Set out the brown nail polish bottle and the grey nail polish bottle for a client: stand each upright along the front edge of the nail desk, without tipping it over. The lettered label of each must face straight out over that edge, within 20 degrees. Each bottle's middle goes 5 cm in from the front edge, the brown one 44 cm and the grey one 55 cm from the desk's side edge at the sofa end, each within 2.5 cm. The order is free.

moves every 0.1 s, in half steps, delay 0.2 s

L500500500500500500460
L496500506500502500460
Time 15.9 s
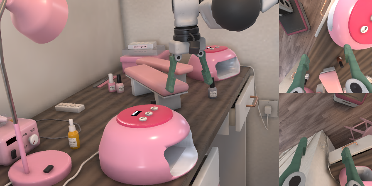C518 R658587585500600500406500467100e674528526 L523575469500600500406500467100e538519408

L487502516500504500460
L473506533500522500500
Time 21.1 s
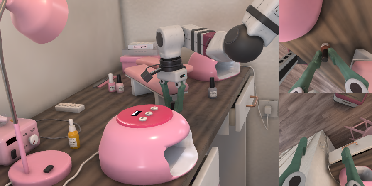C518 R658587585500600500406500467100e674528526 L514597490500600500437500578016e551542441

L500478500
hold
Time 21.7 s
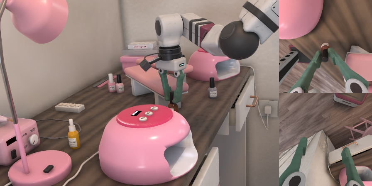C518 R658587585500600500406500467100e674528526 L514591490500600500437500578016e549540439

L524498494500466500500
L527498491500442500500
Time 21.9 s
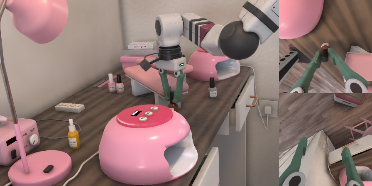C518 R658587585500600500406500467100e674528526 L514591490500600500435500576016e549541438

L525498492500420500500
L526500494500412500500
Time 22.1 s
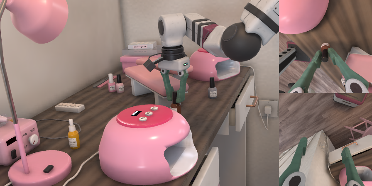C518 R658587585500600500406500467100e674528526 L518591489500600500419500558016e550542437

L525500492499410498500
L525502492499410498500
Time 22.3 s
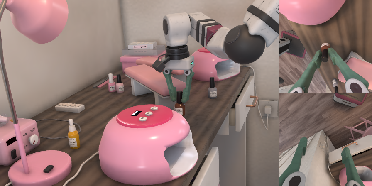C518 R658587585500600500406500467100e674528526 L520591489499600500407499536016e552543435

L526502494500410500500
L526504494500408500500
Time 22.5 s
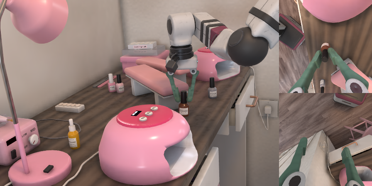C518 R658587585500600500406500467100e674528526 L523591488500600500400500502016e553544434

L523508493500408500500
L521512493500410500500
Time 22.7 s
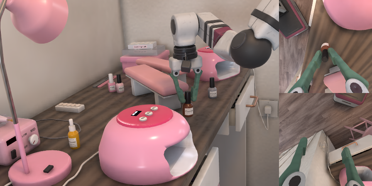C518 R658587585500600500406500467100e674528526 L526591487500600500405500468016e555546433

L519518494502414499500
L516526496502430499500
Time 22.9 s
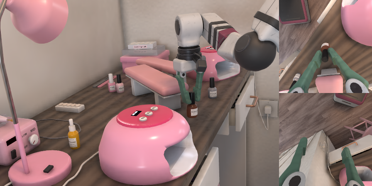C518 R658587585500600500406500467100e674528526 L528592486500600500422499437016e557547432

L512532497500454500500
L506528498500476500500
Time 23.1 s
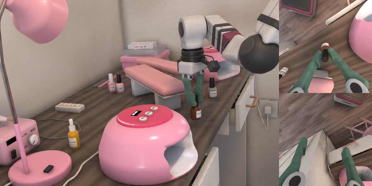C518 R658587585500600500406500467100e674528526 L530595486500600500445500416016e559549431

L502518499500492500500
L500508500
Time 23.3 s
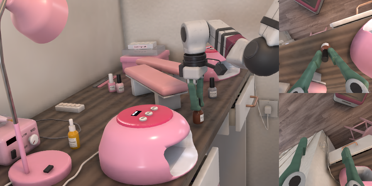C518 R658587585500600500406500467100e674528526 L531599485500600500458500409016e561550432

hold
L500502500
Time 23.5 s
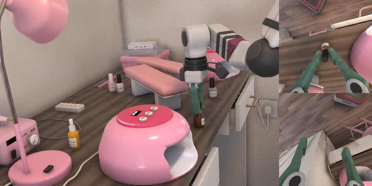C518 R658587585500600500406500467100e674528526 L531600485500600500459500409016e562550432

hold
L500502500500500500514
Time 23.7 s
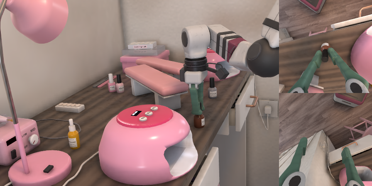C518 R658587585500600500406500467100e674528526 L531600485500600500459500409016e562550432

hold
hold
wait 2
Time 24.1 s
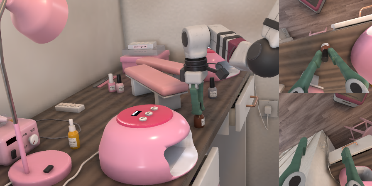C518 R658587585500600500406500467100e674528526 L531600485500600500459500409017e562550432

hold
L500496500500500500519
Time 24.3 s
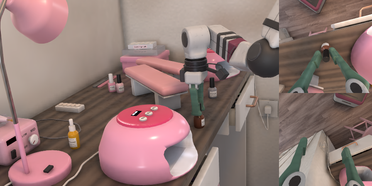C518 R658587585500600500406500467100e674528526 L531600485500600500459500409030e562550432

L500484500
L500468500
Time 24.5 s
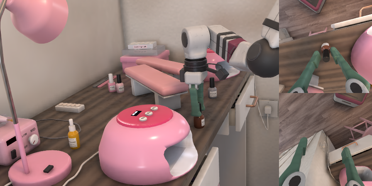C518 R658587585500600500406500467100e674528526 L531600485500600500459500409034e562550432

L501446502500502500500
L505430507503504501500
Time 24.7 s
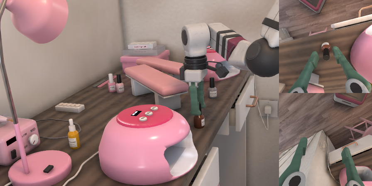C518 R658587585500600500406500467100e674528526 L531597485500600500459500409049e560549431

L516440522507508501500
L526464537511512500500
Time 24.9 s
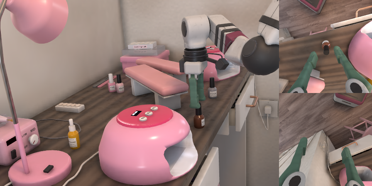C518 R658587585500600500406500467100e674528526 L531589486499600501458501409049e557547430

L536490561513516501500
L542508580512520504500
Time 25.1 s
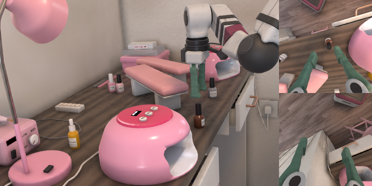C518 R658587585500600500406500467100e674528526 L534585490499600505454504411049e557547432

L541512589506522504500
L537508595502522504500
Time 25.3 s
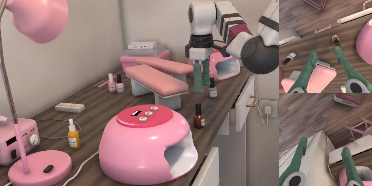C518 R658587585500600500406500467100e674528526 L539585498499599510447508415049e564551440

L534502596499522503500
L529500596499522503500
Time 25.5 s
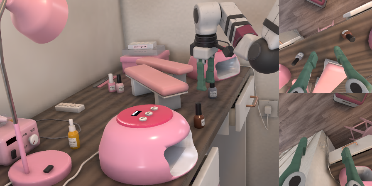C518 R658587585500600500406500467100e674528526 L543586509498599511440508420049e570552451

L527500597500522504500
L529498596502522504500
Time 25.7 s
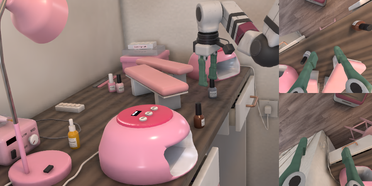C518 R658587585500600500405500467100e674528526 L546587520499599510433507426049e574550462

L529498594501520502500
L525500587501514502500
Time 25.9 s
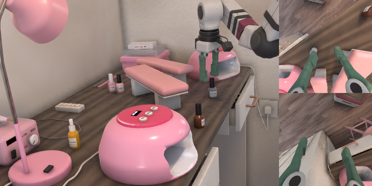C518 R658587585500600500406500467100e674528526 L550587531498599510427506432049e577547472

L518500564
L510498539503502501500
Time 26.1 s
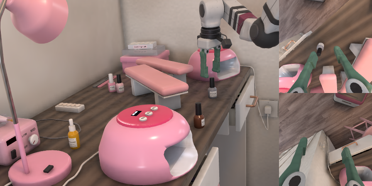C518 R658587585500600500406500467100e674528526 L553587543498600510423505437049e579541481

L503498518
hold
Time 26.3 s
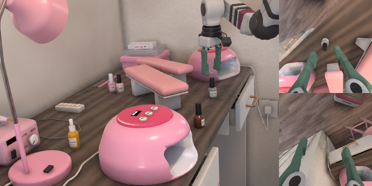C518 R658587585500600500406500467100e674528526 L554586546498599510422505437049e580539484

hold
hold
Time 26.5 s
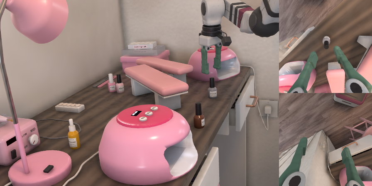C518 R658587585500600500406500467100e674528526 L554586546498599510422505437049e580538485

L501514497502500499488
L500528496501500497480
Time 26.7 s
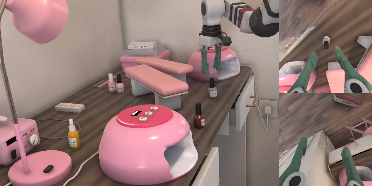C518 R658587585500600500406500467100e674528526 L554586546498599511422505437049e580538485

L501542493501500497500
L500552496503500497475
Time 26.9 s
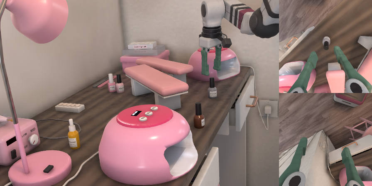C518 R658587585500600500406500467100e674528526 L554589546499599511422506437049e580539484

L501544497
L501528497
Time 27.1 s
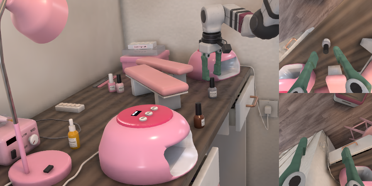C518 R658587585500600500406500467100e674528526 L554595545500599512422508437039e580540483

L502514499
hold
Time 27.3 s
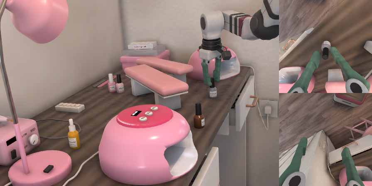C518 R658587585500600500406500467100e674528526 L554599545500599512422508437024e581540483

L500498500
L500498500500500500484
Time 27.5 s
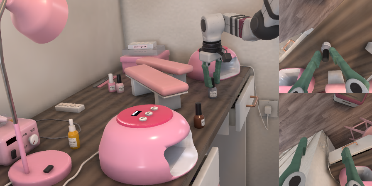C518 R658587585500600500406500467100e674528526 L554599545500599512422508437024e581540483

hold
hold
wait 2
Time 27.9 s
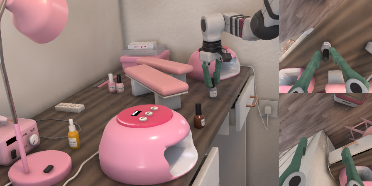C518 R658587585500600500406500467100e674528526 L554599545500599512422508437024e581540483

hold
hold
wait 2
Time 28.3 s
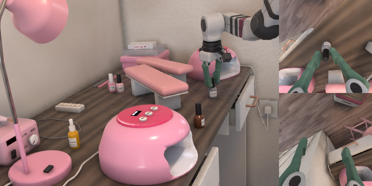C518 R658587585500600500406500467100e674528526 L554599545500599512422508437019e581540483

hold
hold
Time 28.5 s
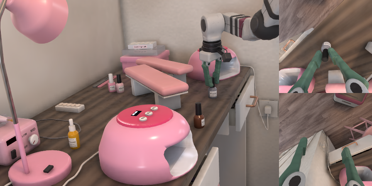C518 R658587585500600500406500467100e674528526 L554599545500599512422508437017e581540483

hold
L499496498
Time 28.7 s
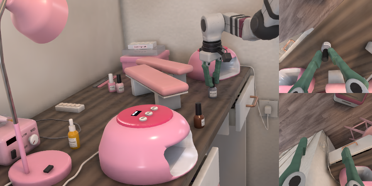C518 R658587585500600500406500467100e674528526 L555599545500599512422508437016e581540483

L499482498
L500468500
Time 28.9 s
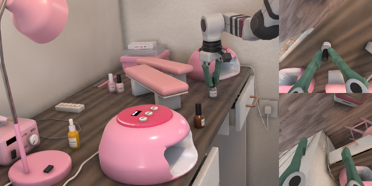C518 R658587585500600500406500467100e674528526 L554599545500599512422508437016e581540483

L500462500
L502462499
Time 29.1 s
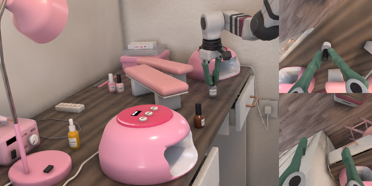C518 R658587585500600500406500467100e674528526 L554595545500599512422508437016e580540483

L502476499
hold
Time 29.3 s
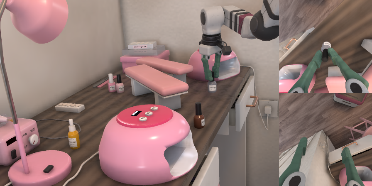C518 R658587585500600500406500467100e674528526 L554591545500599512422508437016e580540483

hold
hold
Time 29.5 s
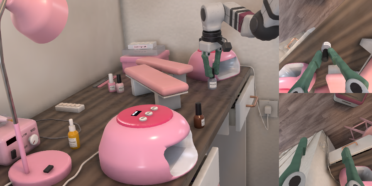C518 R658587585500600500406500467100e674528526 L555590545500599512422508437016e580540483

L495496489500498500500
L491492473500492500500
L484492450500472500500
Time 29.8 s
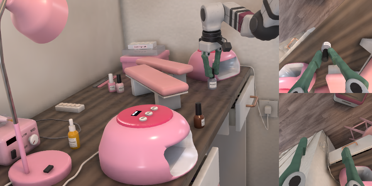C518 R658587585500600500406500467100e674528526 L554590545500599512423508437016e580541482

L476494428500450500500
L471498415500432500500
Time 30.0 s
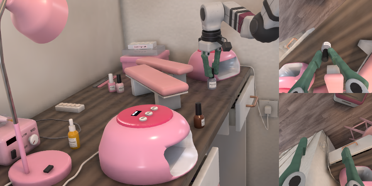C518 R658587585500600500406500467100e674528526 L553589539499599512429508430016e579544478

L469500411497422499500
L470502413497422499500
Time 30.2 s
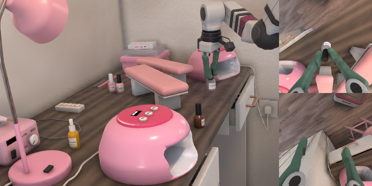C518 R658587585500600500406500467100e674528526 L550589532497599513443508418016e578548470

L472506418500428500500
L477518434500442500500
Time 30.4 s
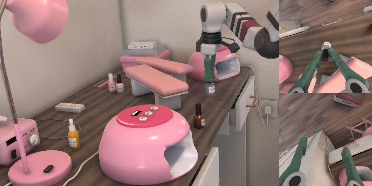C518 R658587585500600500406500467100e674528526 L546589520493599510477508403016e577551462

L484530450497456499500
L490536470498474501500
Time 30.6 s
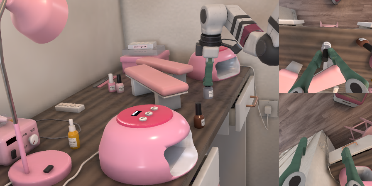C518 R658587585500600500406500467100e674528526 L543591512491599508500508400016e576553456

L496538484500488500500
L500530496
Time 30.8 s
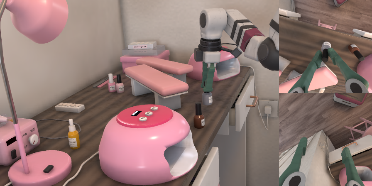C518 R658587585500600500406500467100e674528526 L542595508490599506511508401016e576554453

L502518499
L500508500
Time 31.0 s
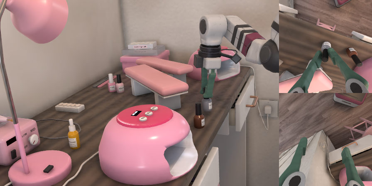C518 R658587585500600500406500467100e674528526 L542598508490599506513508401016e577555452

L500502500
hold
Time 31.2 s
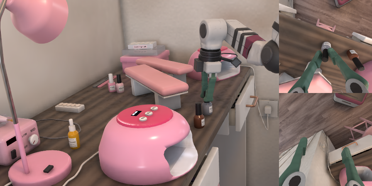C518 R658587585500600500406500467100e674528526 L542599508490599506513508401016e577555452

hold
L500502500500500500514
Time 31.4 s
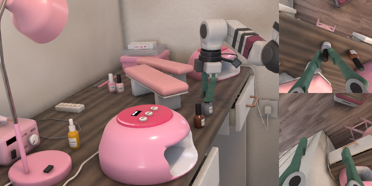C518 R658587585500600500406500467100e674528526 L542599508490599507513508401016e577555452

hold
hold
hold
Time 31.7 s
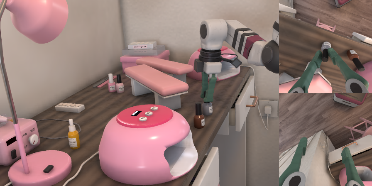C518 R658587585500600500406500467100e674528526 L542599508490599507513508401016e577555452

hold
hold
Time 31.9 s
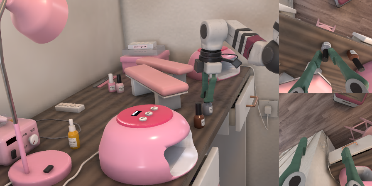C518 R658587585500600500406500467100e674528526 L542599508490599507513508401024e577555452

L500494500512502504520
L500482500534504510500
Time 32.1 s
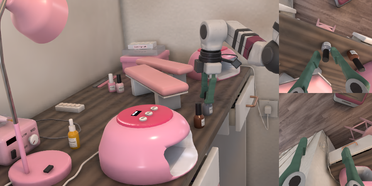C518 R658587585500600500406500467100e674528526 L542600508490599507513508401030e577555452

L502460499541504511540
L503436497529502507540
